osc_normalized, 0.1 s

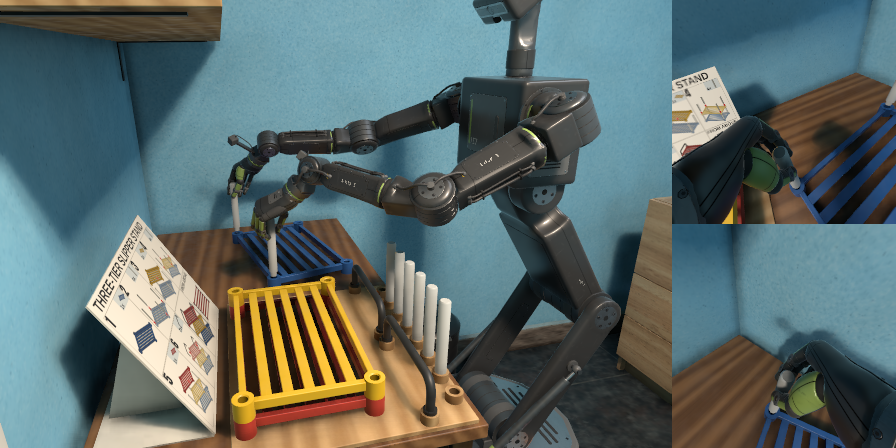R 718 -477 175, 41 6 -91, 23 -97 4, 15, tips 15 29 124, 22 57 126, 4 60 126, -13 52 121, -27 54 109. L 637 -108 170, 1 -39 -92, -100 7 -4, 14, tips 15 -29 124, 21 -57 125, 3 -60 126, -12 -52 122, -28 -54 109. Base. Camera 737 1049 591, -22 -92 -34, -97 24 -2

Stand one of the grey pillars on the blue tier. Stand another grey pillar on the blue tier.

[0.000, 0.000, 0.000, 0.000, 0.000, 0.000, 1.00, 0.000, 0.000, 0.000, 0.000, 0.000, 0.000, 0.000, 0.000, 0.000, 0.000, 0.000, 0.000, 0.000, 0.000, 0.000, -0.001, -0.003, -0.017, 0.000, 0.000, 0.000, 1.00, 0.000, 0.000, 0.000, 0.000, 0.000, 0.000, 0.000, 0.000, 0.000, 0.000, 0.000, 0.000, 0.000, 0.000, 0.000, 0.000, 0.000, 0.000]
